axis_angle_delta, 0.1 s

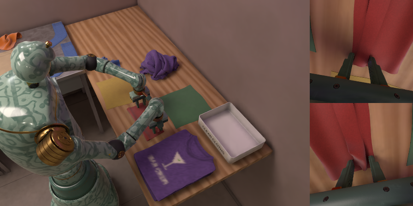R 533 -104 817, 1 0 -100, 100 2 1, 33. L 529 109 817, 1 1 -100, -100 -2 -1, 33. Base. Camera 198 -813 1984, 27 58 -77, 89 -45 -3

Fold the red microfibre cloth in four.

right position: 0.0 0.0 0.0
left position: 0.0 0.0 0.0; rotation: 0.29 -0.93 0.20 0.1
base: 0.0 0.0 0.0
